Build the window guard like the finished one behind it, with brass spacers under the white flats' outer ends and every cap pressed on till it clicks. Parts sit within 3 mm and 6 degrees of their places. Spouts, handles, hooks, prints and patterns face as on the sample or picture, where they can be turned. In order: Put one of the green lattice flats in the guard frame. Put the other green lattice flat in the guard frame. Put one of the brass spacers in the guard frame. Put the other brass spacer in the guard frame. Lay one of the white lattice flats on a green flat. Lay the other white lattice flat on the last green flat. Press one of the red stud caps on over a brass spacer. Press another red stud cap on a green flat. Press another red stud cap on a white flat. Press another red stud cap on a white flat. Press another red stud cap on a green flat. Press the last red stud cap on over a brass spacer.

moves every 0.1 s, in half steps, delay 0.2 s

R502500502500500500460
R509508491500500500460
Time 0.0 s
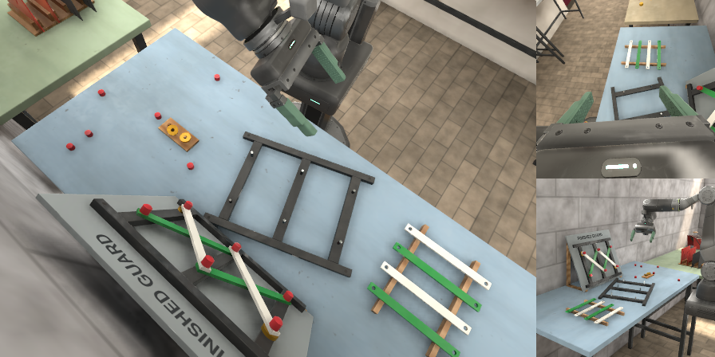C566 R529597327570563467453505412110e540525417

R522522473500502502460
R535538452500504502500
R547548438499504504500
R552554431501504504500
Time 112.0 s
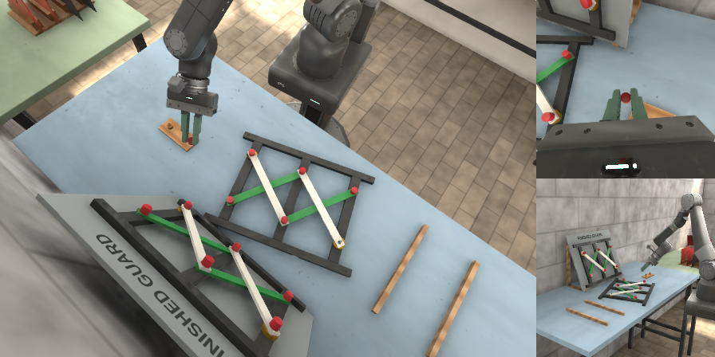C566 R461663345487577437402500520016e509536405

R597498441498478498500
R597498441498478500500
R597498443500478500500
R597498443500478500500
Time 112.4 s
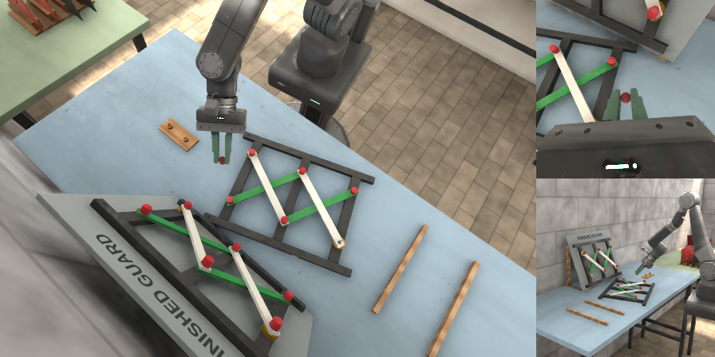C566 R482662331498577436400500503016e517535399

R595498441498478500500
R595498441498478498500
R597498443498478498500
R597498443498478500500
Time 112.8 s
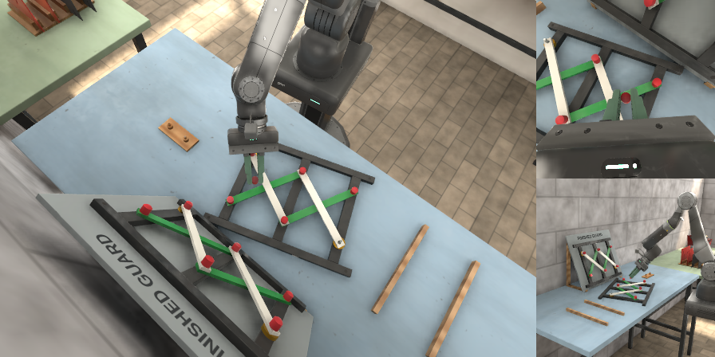C566 R503662318508576436401500487016e525535393

R595498443498478500500
R595498443498478500500
R595498443498478500500
R597500445498478500500
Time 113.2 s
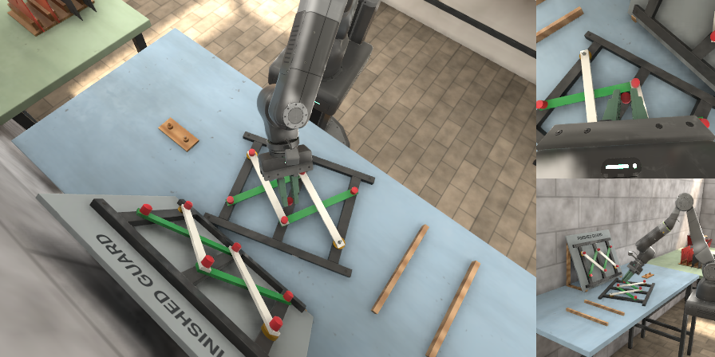C566 R524662305519576438404500471016e533536386

R592504447498478498500
R579510453498480498500
R562514464500486500500
R533508482500492500500
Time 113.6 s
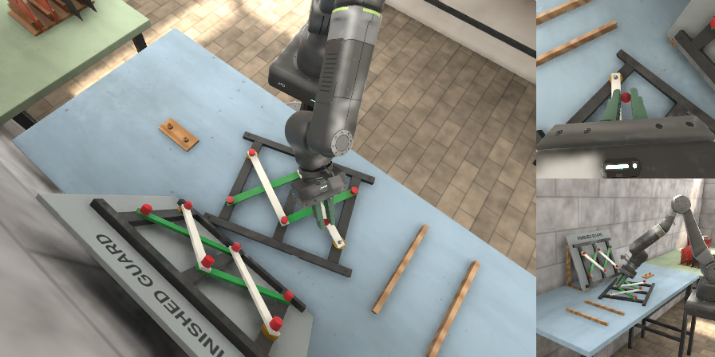C566 R544663292529575441411500455016e541540378

R510502497
hold
R497498504
hold
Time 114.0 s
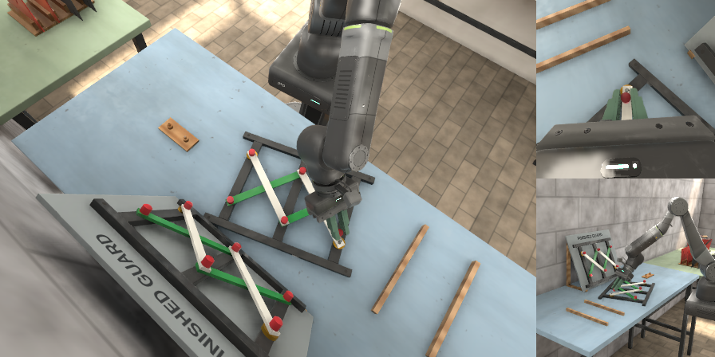C566 R551665288533576443413500451016e545543373

hold
R497498504
R495498503
hold
hold
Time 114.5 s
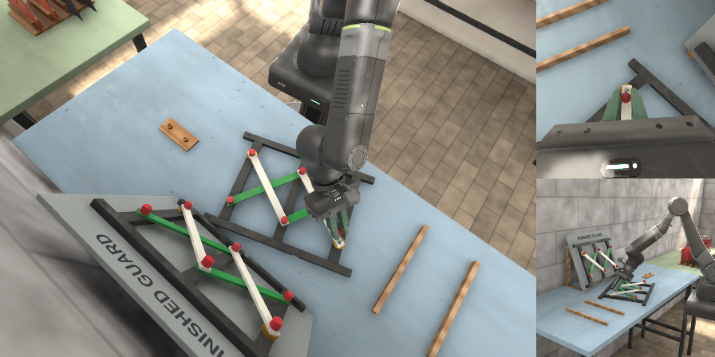C566 R550666289533576443413500451016e544543373

hold
R508498489498500500500
R515500478
R513502480498500500500
R508504489
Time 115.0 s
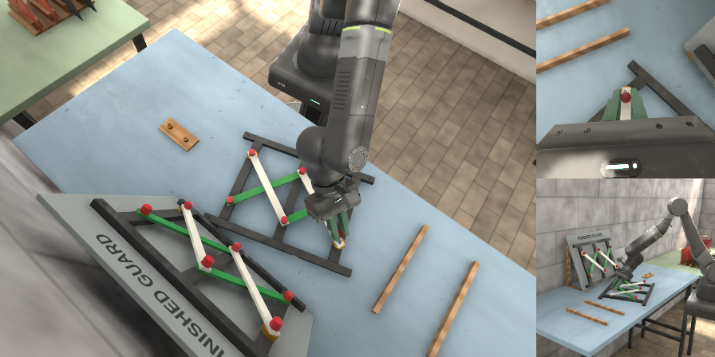C566 R551665287533575443413500451016e545543373

R502510498
R502516502
R500522502
R500526500
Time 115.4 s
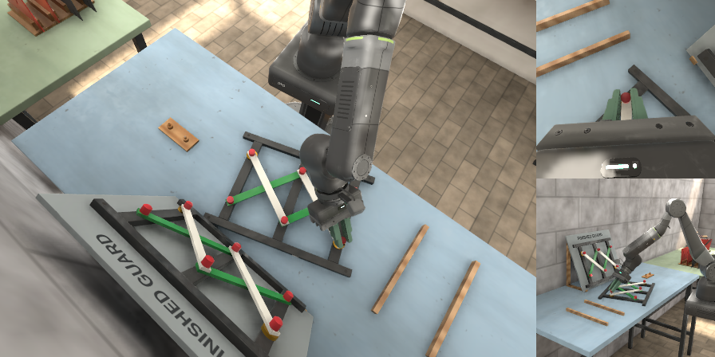C566 R552668284533575442413500451016e545545370

R502516500
R502516500
hold
hold
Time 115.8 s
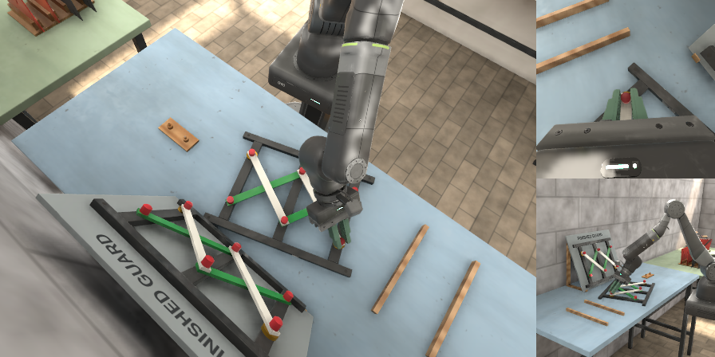C566 R552670284533574441413499451016e545547368

R502508502
R500502502502500500514
R499500504
hold
hold
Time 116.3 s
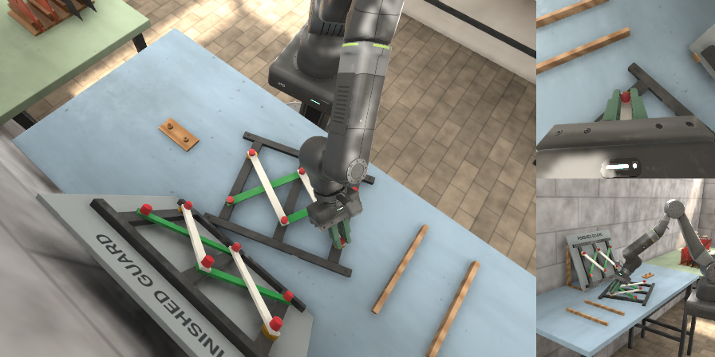C566 R552670284533574442413500451017e545546368

R502494502
R500478502
R497460506500500500540
R494442517500500500540
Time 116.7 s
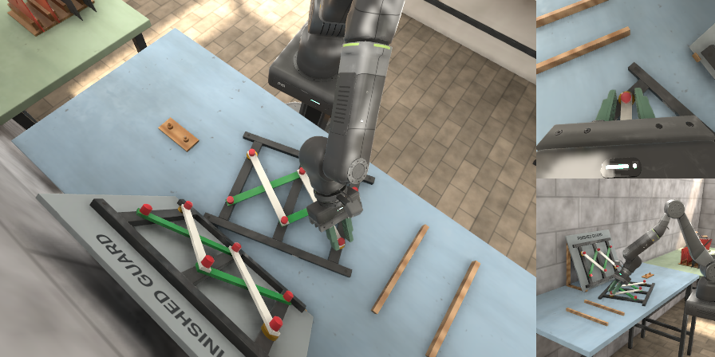C566 R553669284533575442413500451030e545546368

R486430526500500500529
R481426534
R478432539
R481452538
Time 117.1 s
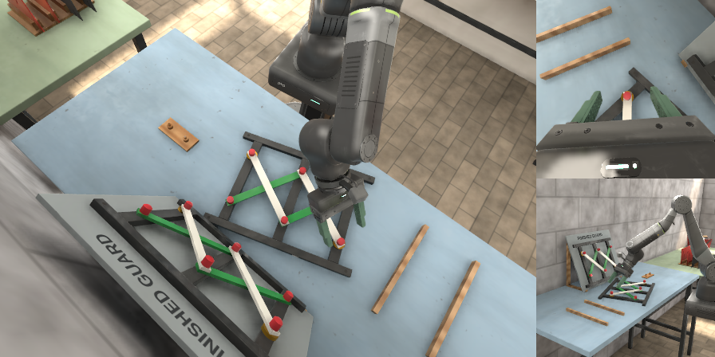C566 R550656288533575442413500451080e546540377

R481472532
R489488519
hold
hold
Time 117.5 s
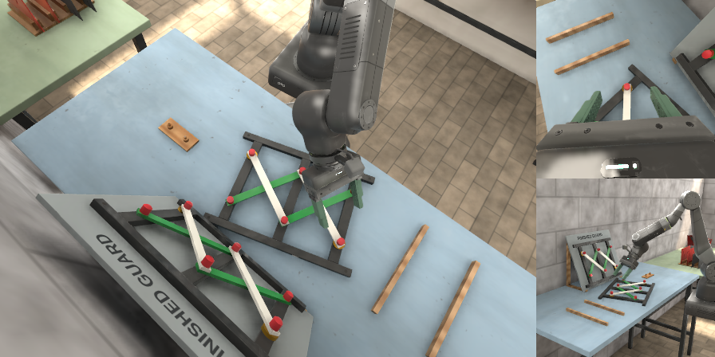C566 R546647295533575442413500451080e545534389

hold
hold
hold
R502500502
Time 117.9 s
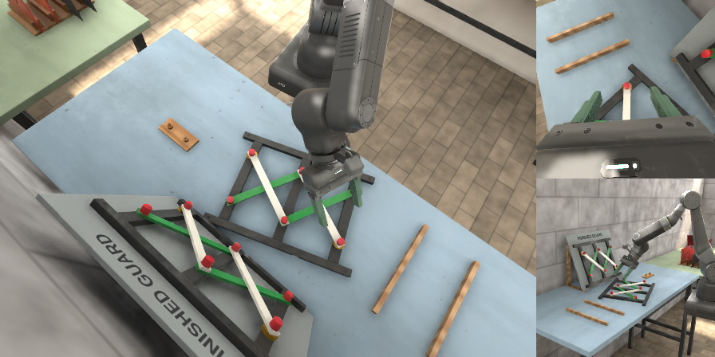C566 R546647295533575442413500451080e545533390

hold
hold
hold
hold
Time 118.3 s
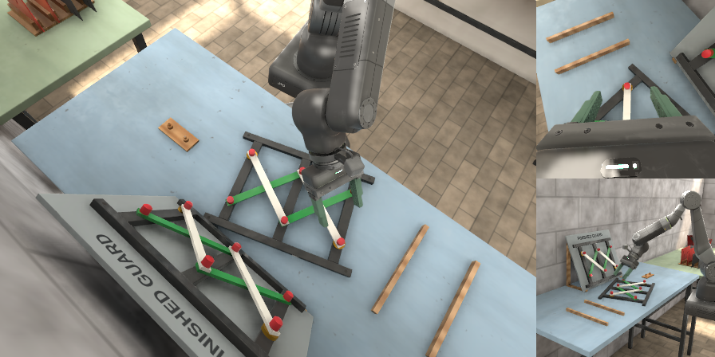C566 R547647295533575442413500451080e545533390

hold
hold
hold
hold
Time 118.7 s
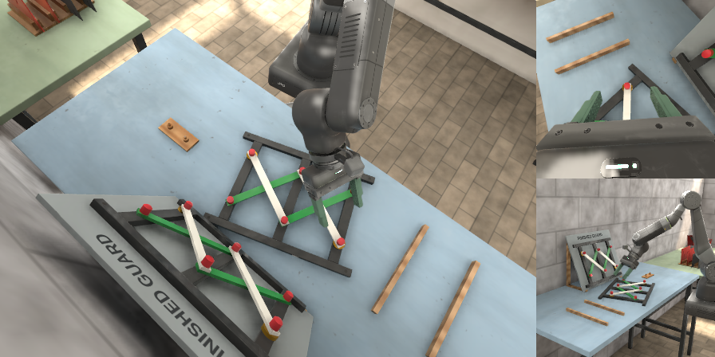C566 R547647295533575442413500451080e545533390

done
